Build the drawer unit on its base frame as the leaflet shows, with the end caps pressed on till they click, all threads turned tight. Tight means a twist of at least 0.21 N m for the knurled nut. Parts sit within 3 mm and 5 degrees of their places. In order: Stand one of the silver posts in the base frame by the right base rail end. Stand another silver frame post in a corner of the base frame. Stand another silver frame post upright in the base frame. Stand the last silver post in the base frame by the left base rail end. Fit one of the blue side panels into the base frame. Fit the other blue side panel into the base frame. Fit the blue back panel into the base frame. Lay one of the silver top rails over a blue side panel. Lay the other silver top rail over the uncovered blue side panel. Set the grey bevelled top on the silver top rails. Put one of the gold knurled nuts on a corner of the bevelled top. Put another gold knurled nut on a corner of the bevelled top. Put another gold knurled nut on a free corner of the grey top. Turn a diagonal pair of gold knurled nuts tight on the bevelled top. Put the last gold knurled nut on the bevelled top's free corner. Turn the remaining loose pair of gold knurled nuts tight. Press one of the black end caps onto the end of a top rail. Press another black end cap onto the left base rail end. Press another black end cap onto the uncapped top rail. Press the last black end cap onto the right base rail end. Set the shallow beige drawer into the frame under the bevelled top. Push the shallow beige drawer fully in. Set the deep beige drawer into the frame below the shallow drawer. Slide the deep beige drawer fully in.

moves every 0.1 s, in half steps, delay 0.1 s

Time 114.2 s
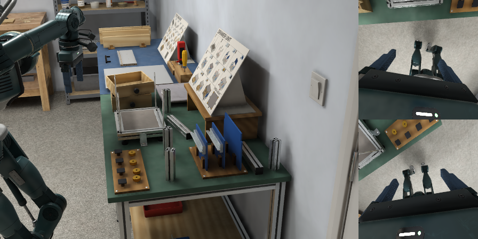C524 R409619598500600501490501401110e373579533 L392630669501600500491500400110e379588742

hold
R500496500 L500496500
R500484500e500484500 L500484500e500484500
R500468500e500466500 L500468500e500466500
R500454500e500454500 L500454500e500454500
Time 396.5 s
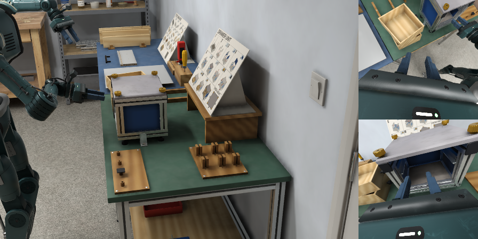C524 R418663680593530518519500402041e376639599 L370624769556577471452502412037e266585802

R498532376491502541500e475442382
R498532376491500541500e468432390
R501532378492500542500e463424397
R507532379492502542500e460420409
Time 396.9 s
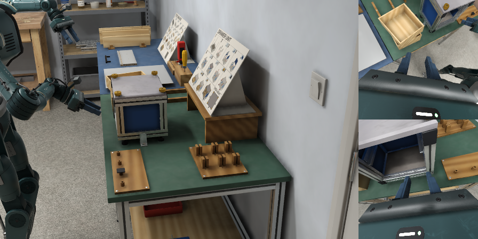C524 R417669654580557516519500402041e371627574 L370624769556577471452502412037e266585802

R524532383491502544500e463422427
R538532387489500543500e470428446
R549530392489500543500
R553528394491500544500
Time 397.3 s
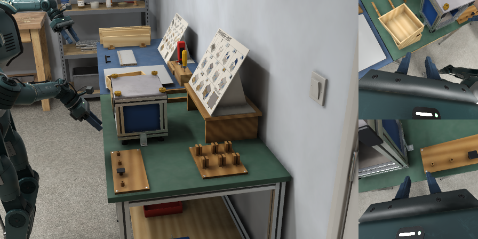C524 R423675630559580512519500402041e364611558 L370624769556577471452502412037e266585802

R554526395492502542500
R553526394492502542500
R552528395491500544500
R552526398492498542500
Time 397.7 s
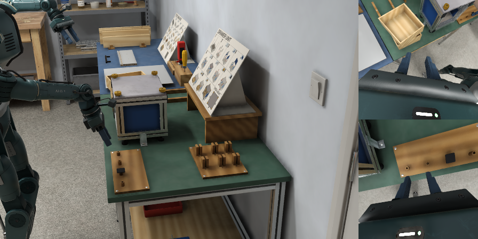C524 R434680608533594506518500402041e363604556 L370624769556577471452502412037e266585802

R548522405492500540500
R543518413492500535500
R532514435493500526500
R522510454497500517500
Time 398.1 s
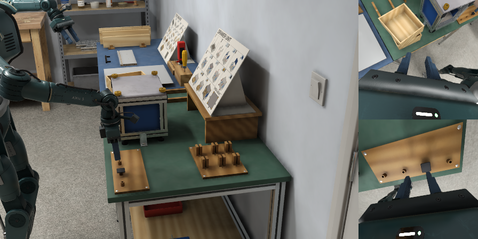C524 R444685589507600502518501402041e371606563 L370624769556577471452502412037e266585802

R512504477497500508500
hold
hold
hold
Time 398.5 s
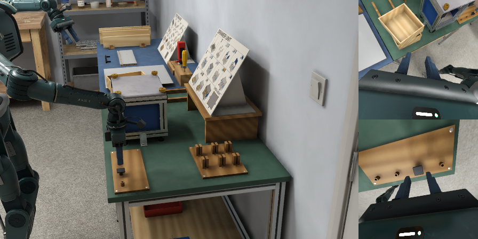C524 R445686585501600501518501402041e376608567 L370624769556577471452502412037e266585802

R499522497
R499544497e509510513
R500554500e510516518
R502544501
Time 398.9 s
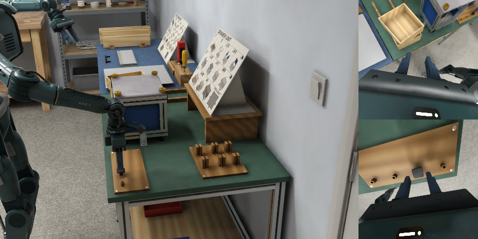C524 R445692584501600501518501402041e376609569 L370624769556577471452502412037e266585802

R499528502
hold
hold
hold
R498500499500500500460
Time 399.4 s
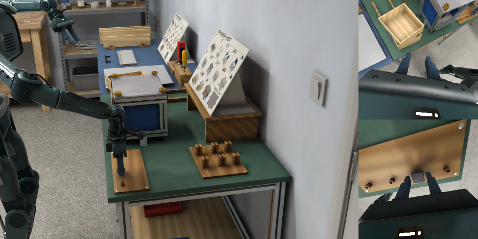C524 R446696585501600501518501402041e377612571 L370624769556577471452502412037e266585802

hold
R500500500
hold
R501490503501500498500
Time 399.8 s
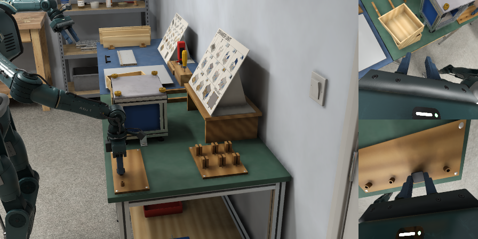C524 R445696585501600501518501402029e377612571 L370624769556577471452502412037e266585802

R498472506500500496500
R494470520501500484500
R488482549505500465500
R481500571510500450500
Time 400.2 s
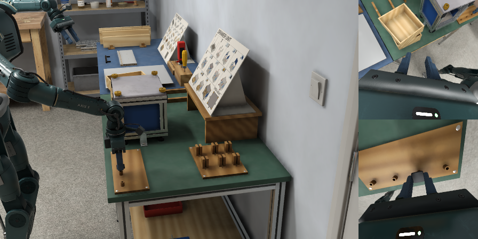C524 R445692587507600501518500402029e375609567 L370624769556577471452502412037e266585802

R480506580514500445500
R480506580512498446500
R480504577511498448500
R478504576512498451500
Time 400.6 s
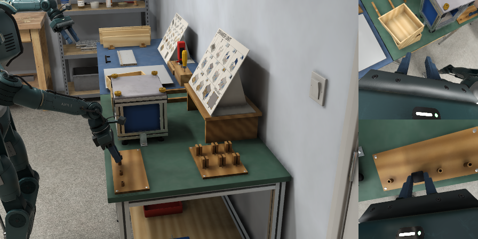C524 R442692601542591507518499402029e365609558 L370624769556577471452502412037e266585802

R480504573512500451500e465556499
R482502574510500450500e457578508
R482500574511500448500e448592519
R479498574511500445500e443600530
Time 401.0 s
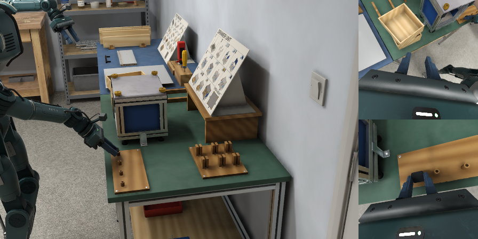C524 R437693617570570514519500402029e357620558 L370624769556577471452502412037e266585802

R476500572511500445500
R474498576510500443500
R473498577511500441500
R473498577512500444500e465578575
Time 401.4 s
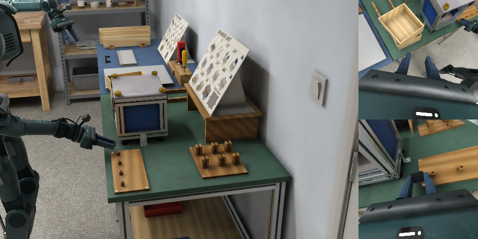C524 R432694632591538517519500402029e346639566 L370624769556577471452502412037e266585802

R476496572511500448500e484562575
R494494555506498464500
R513496536503498481500
R516496515501498491500
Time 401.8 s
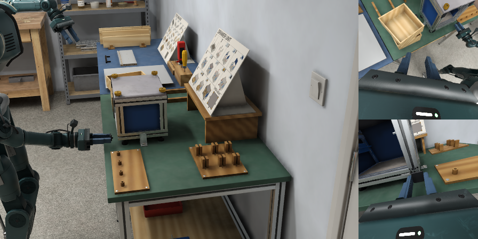C524 R428694646598504518518500402029e342653580 L370624769556577471452502412037e266585802

hold
R500500500500500500500
hold
hold
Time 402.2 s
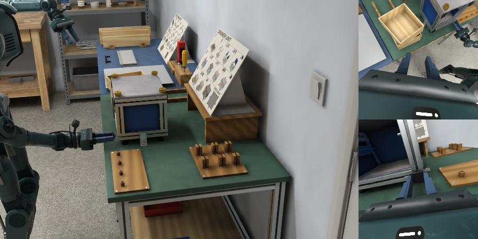C524 R430694648598500519519500402029e343654583 L370624769556577471452502412037e266585802

R504500500
R507502500
R510500499
R509500501
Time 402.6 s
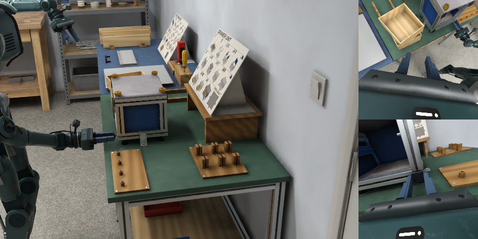C524 R431694648598500519519500402029e343654583 L370624769556577471452502412037e266585802

R511500502
R511500502
R509500501
R509500501
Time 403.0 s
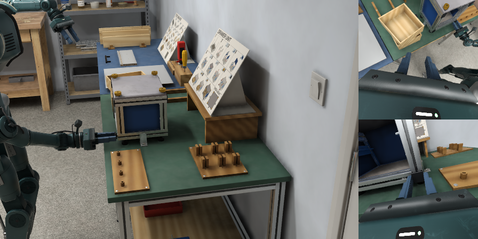C524 R433694648598500519519500402029e344654584 L370624769556577471452502412037e266585802

hold
hold
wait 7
R506500502
R512500503
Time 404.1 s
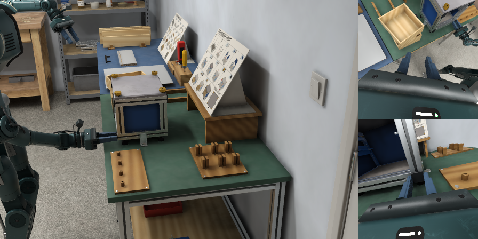C524 R434694648598500519519500402029e345654585 L370624769556577471452502412037e266585802

R517500503
R521500504
R524500503
hold
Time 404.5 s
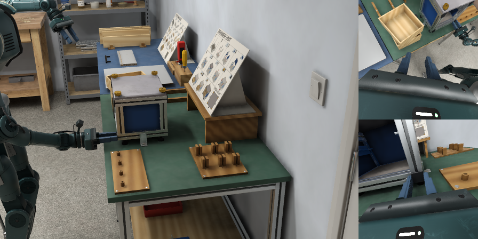C524 R434694648598500519519500402029e345654585 L370623769556577471452502412037e266585802

R526500504
hold
hold
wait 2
R500502500
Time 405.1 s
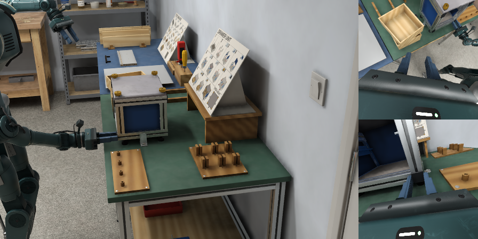C524 R434694648598500519519500402029e345654585 L370623769556577471452502412037e266585802

R498500499
hold
hold
hold
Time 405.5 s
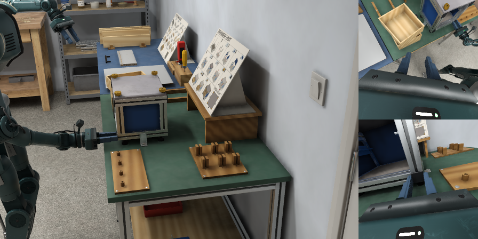C524 R434694648598500519519500402029e345654585 L370624769556577471452502412037e266585802

hold
hold
R498500499
R498500499500500500512 L500500500500500500492
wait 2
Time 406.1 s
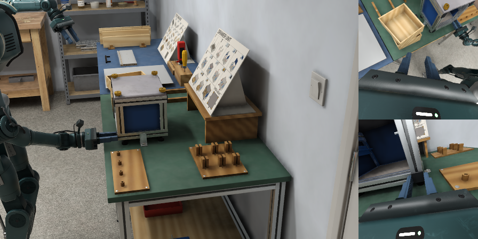C524 R434694648598500519519500402034e345654585 L370624769556577471452502412031e266585802

hold
R489498498499500502500 L509506496501498503500
R472496492498498503500 L525516490499492509500
R464482482491492514500 L548530480497484517500
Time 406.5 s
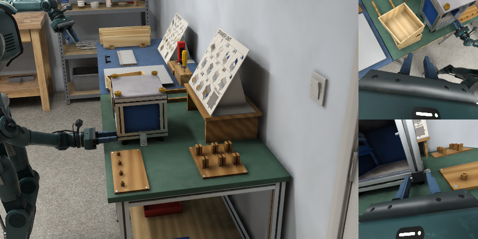C524 R432693648598501519519500402041e344654584 L371624769555578472453501412029e267585802

R466458471482482529500 L569544473496478526500
R470438465474472541500e509402385 L582550467496474528500
R469430466474466545500e531374387 L582550467499472528500
R470430469475466543500e541358405 L576548470500472526500
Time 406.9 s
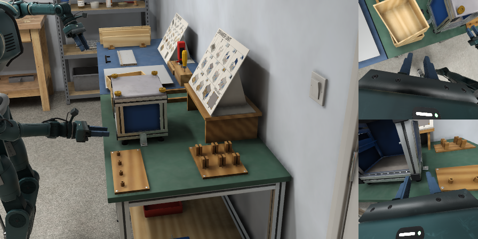C524 R425684642592525531534493406041e342643567 L386633763545586477469492405029e290589808

R471440470478468538500e533364429 L566542473499476523500
R477450473483472532500 L556534479500480519500
R478454474485474528500 L551530480499482516500
R478454474485476528500 L549528482500482514500
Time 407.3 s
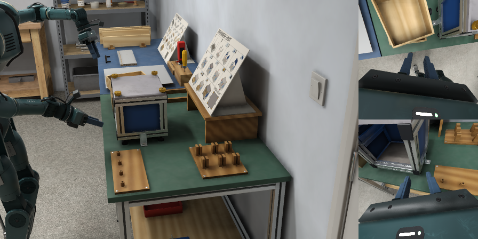C524 R419671637573552544555492417041e349616552 L399642757534592484486488402029e315594807

R479454473486478526500 L548530480502482515500
R480456476488480523500 L547530482502482515500
R480456476489480521500 L548528480501482513500
R477454476489480521500 L548528480501482513500e564502467
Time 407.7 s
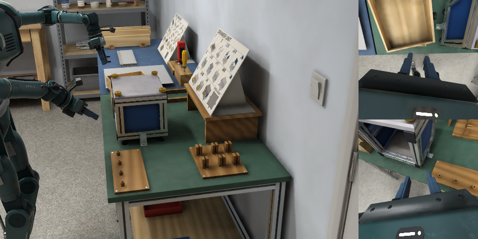C524 R415661632556567548568495427041e347599547 L409648753526596488501488401029e331597801

R473438469493482519500 L561538475504478519500e586508446
R467416458496486514500 L583548470507470523500e607510421
R468400449497492508500 L590554462507466526500e613514399
R466396448 L588550466508466524500
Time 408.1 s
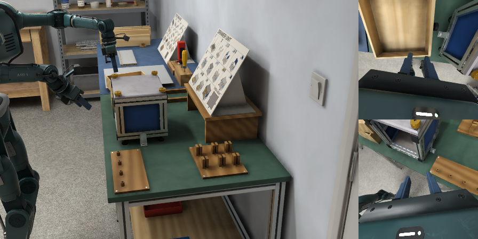C524 R410646624543575550576499435041e339589543 L424657748513599495520493402029e348599790

R467402451 L568540472507472519500
R472410454 L548528480506480513500
R479430466 L527516491503490507500
R484450476 L512506496502496501500
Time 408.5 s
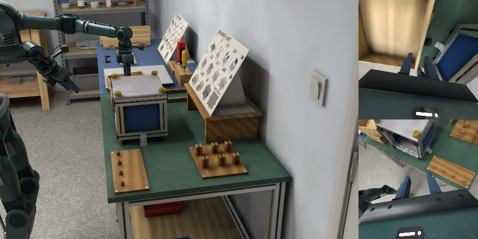C524 R403627614543576549577499436041e322580542 L436665742500600501538501407029e365601769

R491474487
L500500500
hold
hold
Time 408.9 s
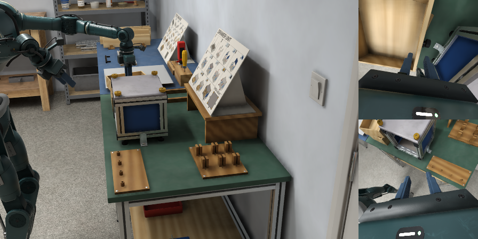C524 R401622612542576550577499436041e316578542 L437665742500600501539501408029e367602767

hold
R500500500 L502516501
L502534501
L502550501
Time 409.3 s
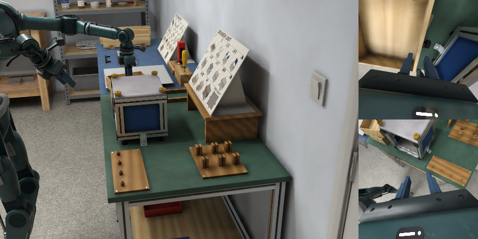C524 R401622612542576550577499436041e316578542 L437667742500600501539501408029e367602766

L502552501
L500548500
L500536500
L500522500
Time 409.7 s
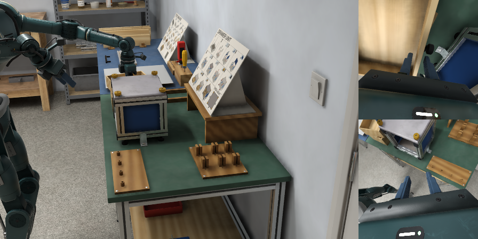C524 R402622612542576550577499436041e316578542 L437677742500600501538501408029e367607764

hold
hold
hold
L500498500500498500470
hold
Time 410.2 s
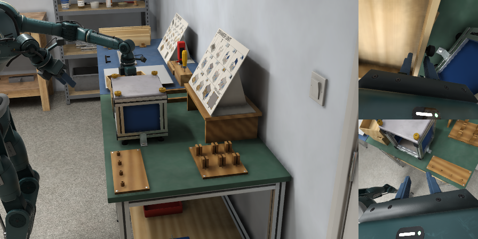C524 R402622612542576550577499436041e316578542 L437679742500600501539501408029e367609763

L500500500500500500500
hold
hold
hold
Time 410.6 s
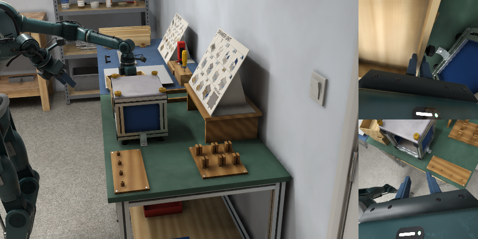C524 R401622612542576550577499436041e316578542 L437679742500600501539501408010e367608763

L498490499
L495468497
L485440486
L471416467e490458534
L458404454
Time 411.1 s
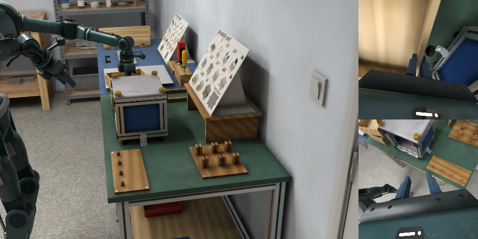C524 R402622612542576550577499436041e316578542 L436673741500600501539501408010e366606766

L452396449
L450396445502508501500
L450396445500518500500
L450406447500532500500
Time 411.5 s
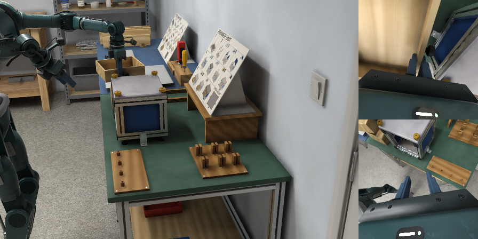C524 R402622612542576550577499436041e316578542 L427653731501600501538501407010e364597772

L451424450502546501500e502462501
L450448445502556501500e507468493
L444472439502560501500
L438490433502558501500
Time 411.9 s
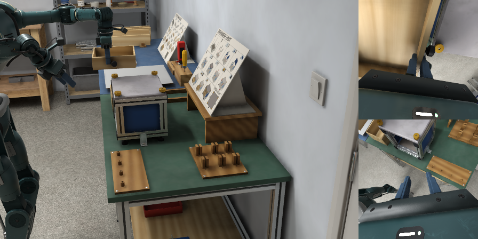C524 R402622612542576550577499436041e316578542 L417637720501600500509500400010e364590773

L435496431502558501500
L435498431502558501500
L436498429500558500500
L435500431500556500500
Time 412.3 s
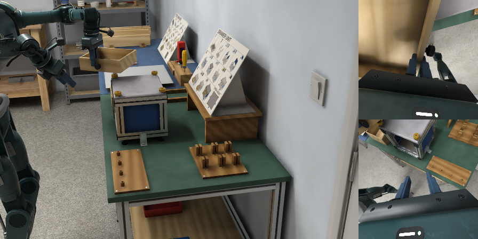C524 R402622612542576550577499436041e316578542 L404635705500600500466500406010e366590770

L435498431501556498500
L435498431501558498500e521490456
L436498429501558498500
L437504432500558500500
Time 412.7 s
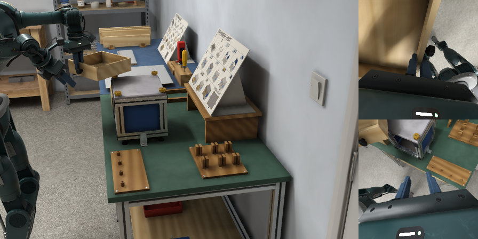C524 R402622612542576550577499436041e316578542 L390635690501600499431500428010e370590762

L437512432500558500500
L448538444501552498500
L463576460501542498500
L481602478500532500500
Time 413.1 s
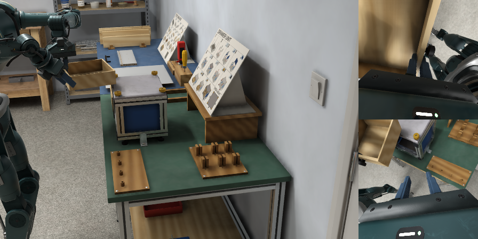C524 R402622612542576550577499436041e316578542 L377639676500600500408500462010e374592751

L495610492498522499500
L509586501499514497500
L522552507
L526522507499502497500
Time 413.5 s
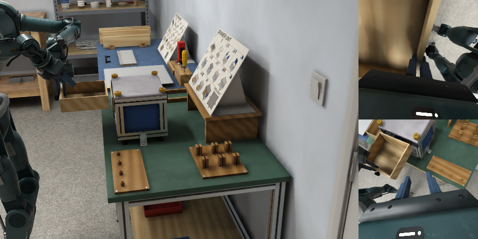C524 R402622612542576550577499436041e316578542 L375660674500600500402500480010e373603749

hold
hold
hold
hold
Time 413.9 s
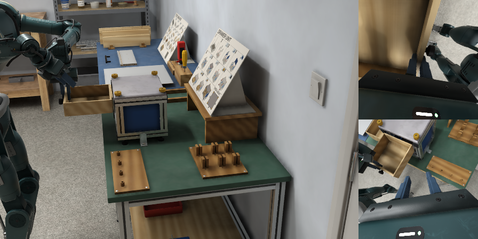C524 R402622612542576550577499436041e316578542 L378663675500600499402500481010e372604750

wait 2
L501494498499500497500
L501492498
L503492499
L504496500
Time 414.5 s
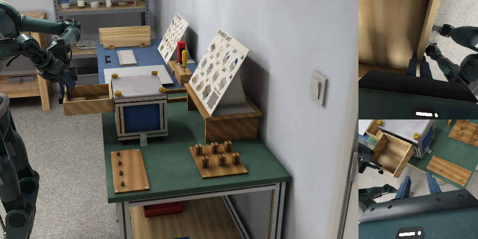C524 R402622612542576550577499436041e316578542 L378662674501600499402501481010e372604750

L509498501
L511498502
L511498502
L512498503e502490501
